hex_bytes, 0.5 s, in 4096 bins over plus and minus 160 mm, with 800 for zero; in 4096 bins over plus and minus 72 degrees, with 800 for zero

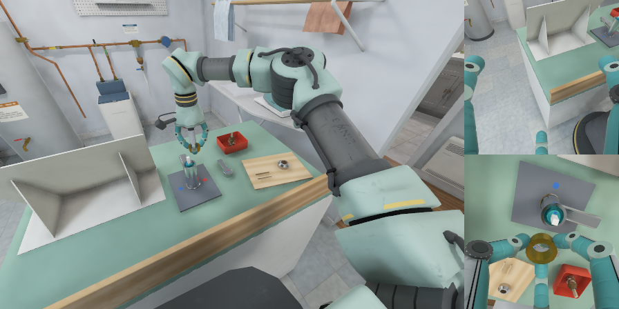R -125 355 487, 1 100 -1, -23 1 97, 33, tips 0 -24 146, 21 12 146, -21 12 146. L -533 226 -125, -11 51 86, 85 -40 35, 142, tips 0 82 147, 71 -41 147, -71 -41 147. Base. Head -25 39. Camera 556, 0 63 78, 100 0 0

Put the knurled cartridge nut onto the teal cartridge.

8A584A7FB7F58067A7DF48008008008008008008008008007FF8037FE800800800000800800800800800800800800800800800800800800
